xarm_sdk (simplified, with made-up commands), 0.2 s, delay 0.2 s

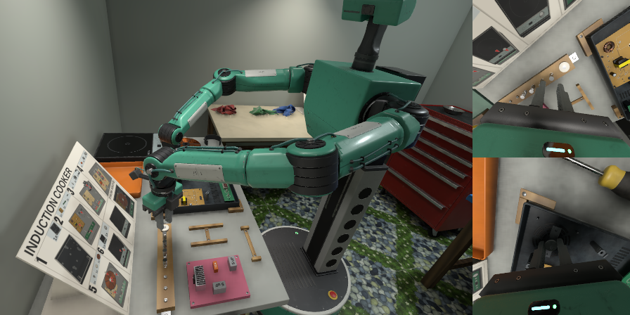R 704 -106 29, -1 1 -100, -87 -50 0, 24. L 735 202 95, 0 0 -100, -71 -71 0, 24. Base. Camera 724 764 661, -27 -82 -50, -96 25 12
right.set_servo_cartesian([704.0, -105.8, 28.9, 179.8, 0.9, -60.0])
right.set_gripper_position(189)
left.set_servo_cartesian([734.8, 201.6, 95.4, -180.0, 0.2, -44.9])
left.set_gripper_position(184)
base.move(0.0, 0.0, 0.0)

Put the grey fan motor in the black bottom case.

right.set_servo_cartesian([704.5, -105.9, 23.2, 179.8, 1.2, -60.0])
right.set_gripper_position(0)
left.set_servo_cartesian([734.9, 201.6, 95.3, -179.9, 0.2, -44.9])
